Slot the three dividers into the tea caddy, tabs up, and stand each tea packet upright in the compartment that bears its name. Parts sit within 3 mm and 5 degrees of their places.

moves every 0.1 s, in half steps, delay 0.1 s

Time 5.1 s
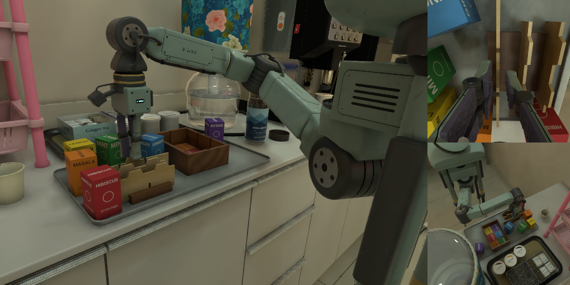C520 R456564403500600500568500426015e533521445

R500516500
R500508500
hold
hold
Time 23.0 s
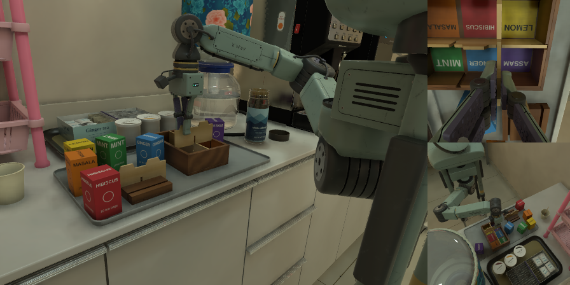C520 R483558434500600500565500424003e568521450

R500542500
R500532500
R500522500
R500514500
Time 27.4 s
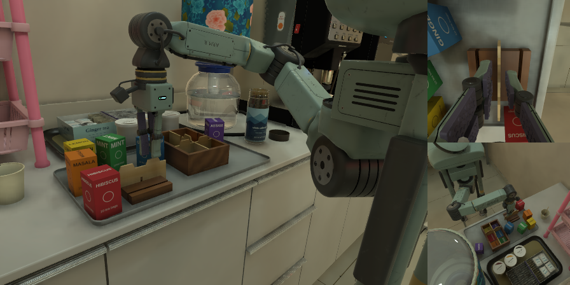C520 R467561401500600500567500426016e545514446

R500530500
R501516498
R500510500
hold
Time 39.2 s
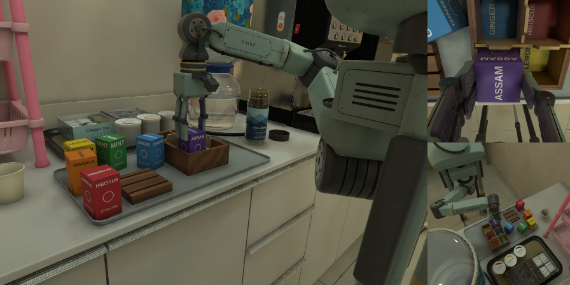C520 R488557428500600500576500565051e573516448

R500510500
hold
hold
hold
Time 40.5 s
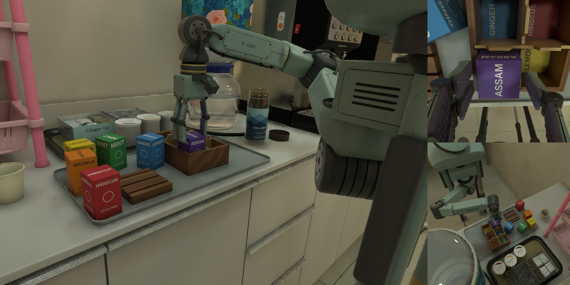C520 R488556428500600500576500565063e573516448

R477486484
R453496470
R422500452
R398500436500502500500
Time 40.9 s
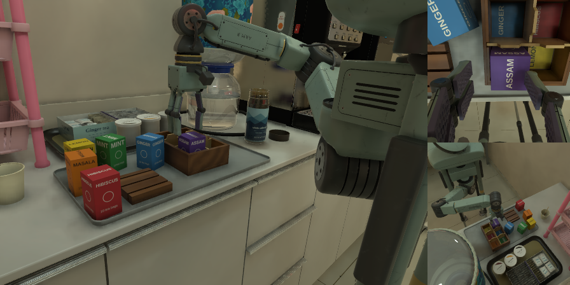C520 R483552425500600500576500565063e568512447

R389500429e377486482
R389500429502502501500e370508482
R386500425501502503500
R386502425501504503500
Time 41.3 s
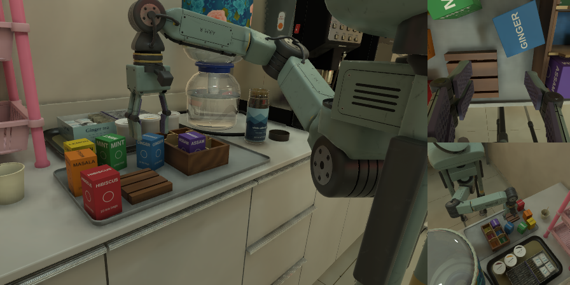C520 R461552411501600500577499564063e543510444

R389500429
R393500433
R421500449499502502500
R448500467
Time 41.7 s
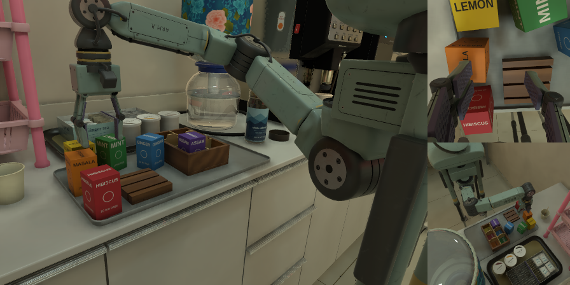C520 R438552397501600500578499563063e518510433

R474500485
hold
hold
hold
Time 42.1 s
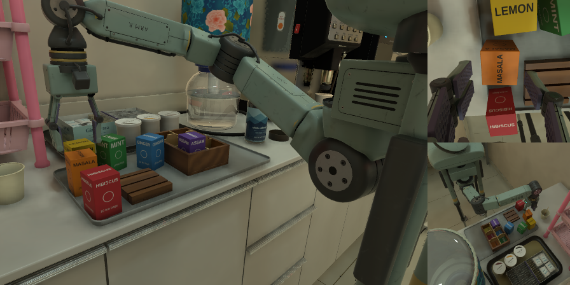C520 R431552392500600500578500562063e511510429

hold
hold
R500516500
R500534500
R499542502
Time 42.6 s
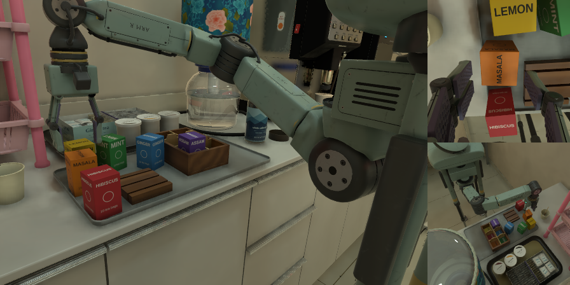C520 R431553392500600500578500562063e511511429

R499534502
R502522501
R502512501
R500506500
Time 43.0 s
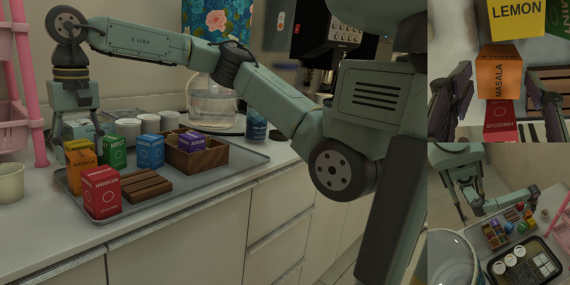C520 R431560392500600499578500562063e511514431

hold
hold
R500500500500500500486
hold
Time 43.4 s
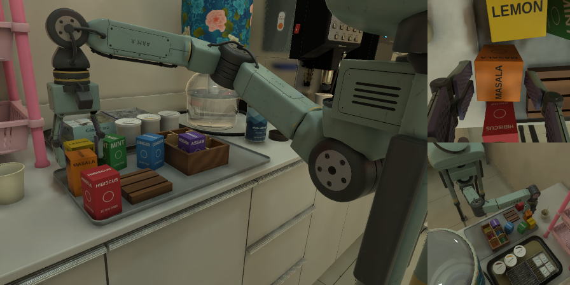C520 R431561392500600500578500562063e511514431

hold
hold
hold
hold
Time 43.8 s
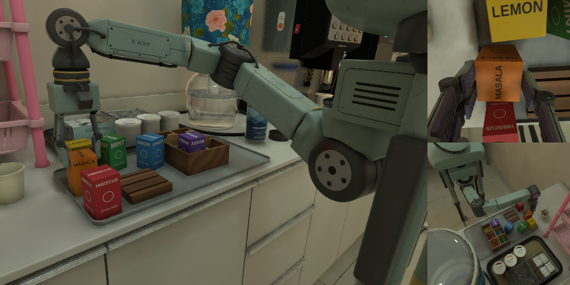C520 R431561392500600500578500562051e511514431

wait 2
R500482500
R502458501
R502420504
R508396510
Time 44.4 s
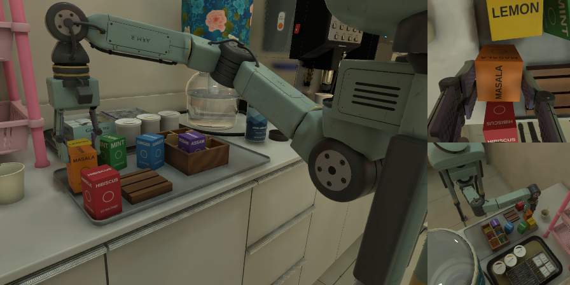C520 R431557393500600499578500562051e512513430

R524398536
R546422565
R562458593501498498500
R572484607
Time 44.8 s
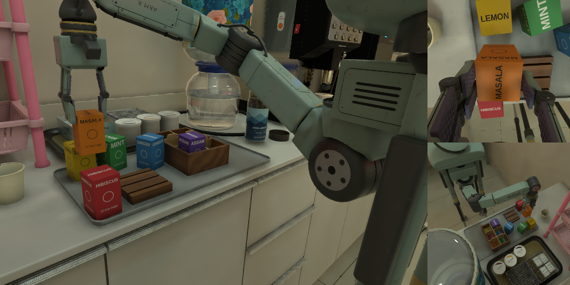C520 R436538399500600499578501562051e517505429

R575500611e588506548
R576502612500498500500e589508543
R574500608
R573500610501498498500
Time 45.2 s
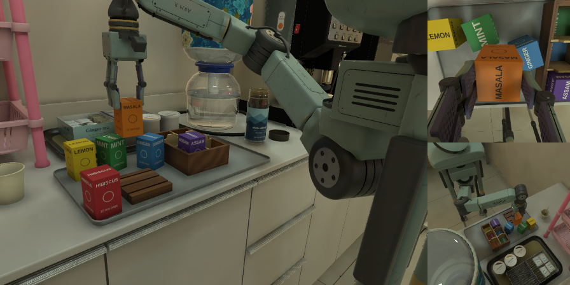C520 R451536422499600500577501563051e535506439

R575500611
R576500612501498498500
R574502608
R569504602
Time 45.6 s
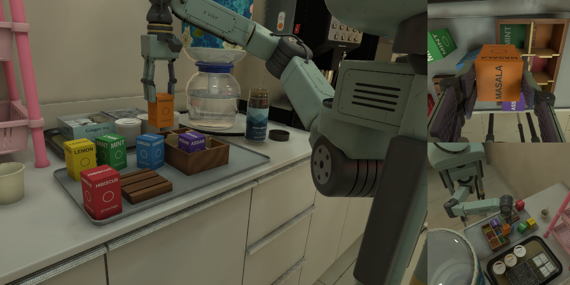C520 R467536445500600500577500564051e551510445

R553514579
R534524550
R515520525
hold
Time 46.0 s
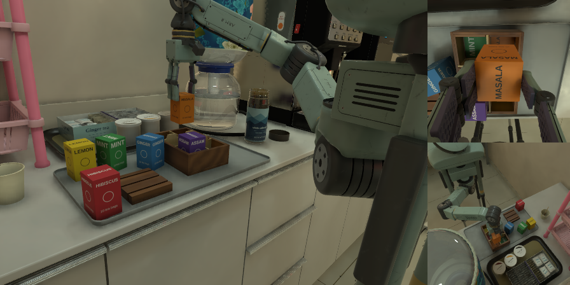C520 R479538461500600500576500565051e560513447

R500500500
hold
R500500500500498500500
hold
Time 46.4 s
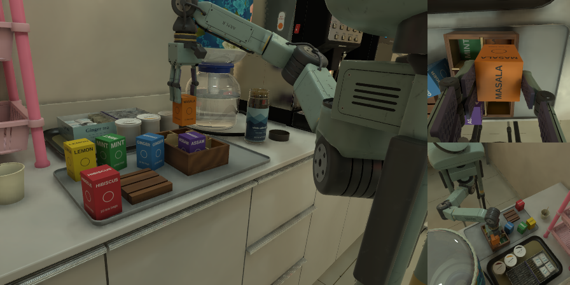C520 R479539463500600500576500565051e561514448

hold
R500512500
R500526500
R500544500
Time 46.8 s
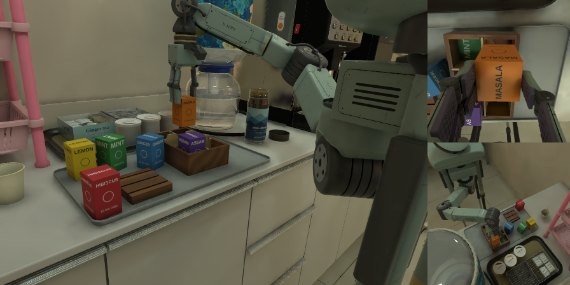C520 R479541462500600500576500565051e561514448

R500558500
R500564500
R500560500e514522507
R498544499e511508502
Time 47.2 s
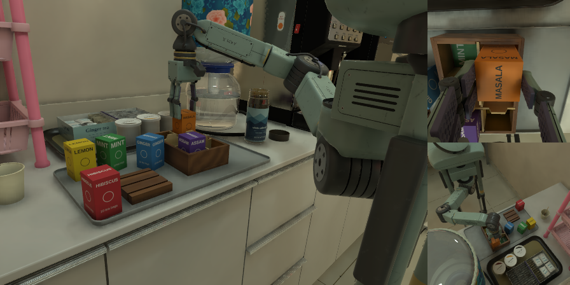C520 R479553462500600500576500565051e564520450

R500528500e510498500
R500516500e507490497
R500510500e506486495
R500504500
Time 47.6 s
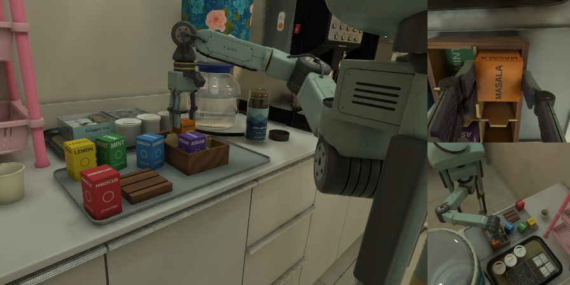C520 R479559462500600500576500565051e566520450

hold
hold
R500502500500500500512
hold
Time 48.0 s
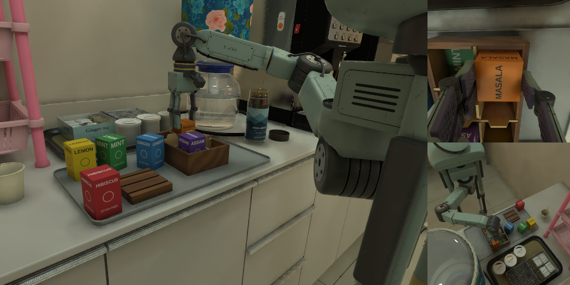C520 R479559462500600500576500565051e566519450

R500500500
hold
R500496500
R500480500
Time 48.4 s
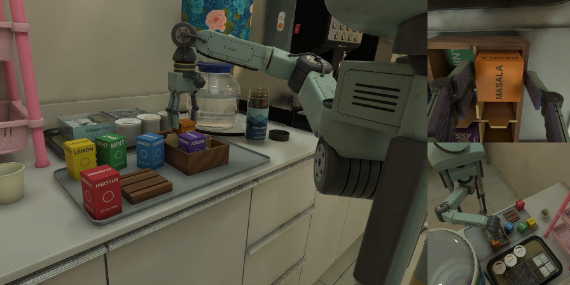C520 R479559462500600500576500565063e566519450

R498462499500502500500
R496454495500504500500
R489458488500510500500
R465474466500528500500
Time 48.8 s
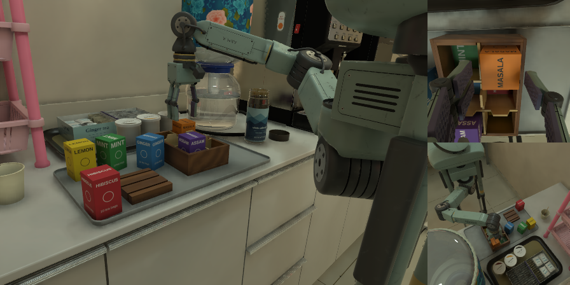C520 R479552462500600500577500564063e565516449

R440490442500550500500
R417500419500568500500
R406502410500580500500
R403500408500582500500e409484477
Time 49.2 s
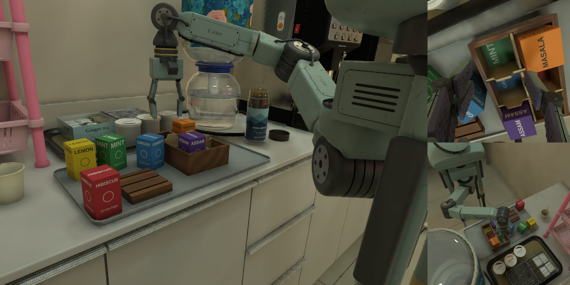C520 R465549449500600500595500530063e555511446

R404500406500582500500e406492475
R403500405499582502500e404490466
R411502413501578503500e410504468
R431510434501562503500e426514477
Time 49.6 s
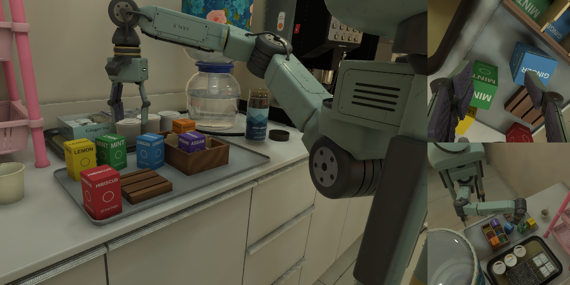C520 R445549430501600500596499472063e535508440

R454518457499540502500
R477514480499520502500
R493506493
hold
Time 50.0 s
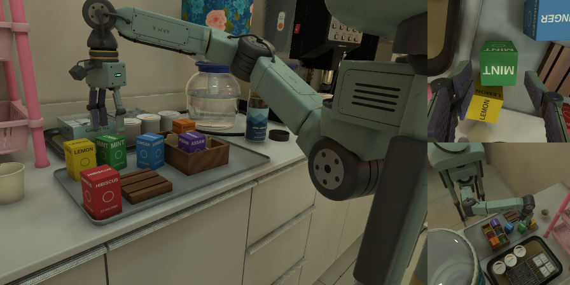C520 R437552422500600500586500449063e524510436

R500500500500500500500
hold
hold
hold
R502516501
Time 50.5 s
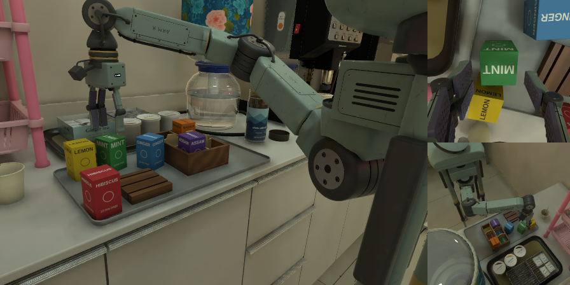C520 R437552422500600500586500448063e524510436

R502534501
R499540502
R499534502
R500524500
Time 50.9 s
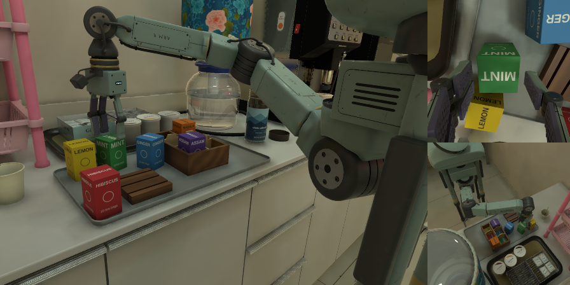C520 R437557422500600500586500449063e524512438

R500514500
R500506500
hold
hold
